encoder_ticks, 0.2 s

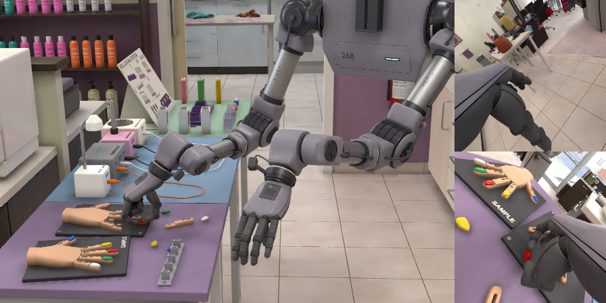R joints 3 20 89 -5 -63 43, 488 -460 14, 1 -1 -100, 79 -61 1, 10, tips 15 27 108, 22 61 110, 5 44 66, -11 40 58, -27 38 54. L joints 33 -17 73 159 63 -168, 675 18 139, 14 -4 -99, -99 -11 -14, 96, tips 15 12 123, 26 -105 124, 5 -106 125, -16 -106 122, -40 -102 103. Torso joints 498. Base. Camera 1730 704 739, -78 -55 -30, -57 82 -2
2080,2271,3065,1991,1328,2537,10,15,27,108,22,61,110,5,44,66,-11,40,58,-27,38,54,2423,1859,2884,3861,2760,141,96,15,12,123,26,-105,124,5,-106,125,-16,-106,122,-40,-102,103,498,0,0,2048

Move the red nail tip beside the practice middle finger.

2070,2281,3102,2000,1301,2538,0,16,31,107,22,57,108,5,44,65,-11,41,58,-27,39,52,2423,1859,2885,3861,2760,141,96,15,12,123,26,-105,124,5,-106,125,-16,-106,122,-40,-102,103,498,0,0,2048
